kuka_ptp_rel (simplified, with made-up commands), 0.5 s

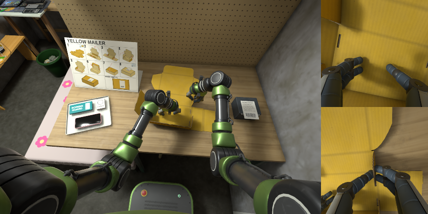R joints 1 19 85 42 -90 97, 625 -151 68, 17 3 -99, -9 -99 -5, 0, tips 0 -7 145, 12 7 146, -12 8 146. L joints -21 11 89 33 -74 107, 550 -12 21, 21 1 -98, 3 -100 0, 50, tips 0 34 145, 12 -33 147, -12 -32 146. Torso joints 639. Base. Camera 98 3 829, 52 4 -86, 7 -100 0

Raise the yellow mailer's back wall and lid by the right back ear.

R: PTP_REL {A1 -2.29, A2 -9.09, A3 9.93, A4 -2.51, A5 14.61, A6 8.01}
R: SET_thumb({thumb_x 0.0, thumb_y 3.3, thumb_z -2.1})
R: SET_index({index_x 0.0, index_y -3.6, index_z -2.3})
R: SET_middle({middle_x 0.0, middle_y -3.8, middle_z -2.3})
L: PTP_REL {A1 0.03, A2 -0.02, A3 -0.04, A4 0.14, A5 0.15, A6 0.02}
L: GRIP(60.9)
